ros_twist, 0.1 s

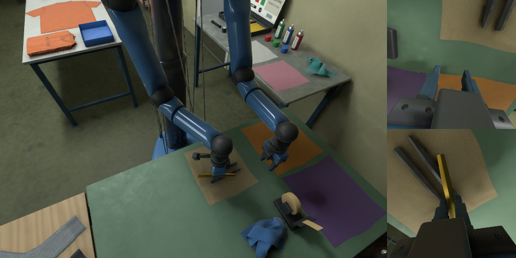R 527 -50 210, -1 0 -100, 92 -40 -1, 17. L 579 181 229, 0 1 -100, -100 -1 0, 46. Base. Camera 834 -309 1007, -56 27 -78, 42 91 2

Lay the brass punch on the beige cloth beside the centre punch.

right_twist: {linear: {x: 0.056, y: 0.075, z: -0.005}, angular: {x: -0.01, y: 0.01, z: 0.59}}
right_gripper: {position: 0.000}
left_twist: {linear: {x: 0.000, y: 0.000, z: 0.000}, angular: {x: 0.00, y: 0.00, z: 0.00}}
left_gripper: {position: 0.046}
cmd_vel: {linear: {x: 0.000, y: 0.000}, angular: {z: 0.00}}
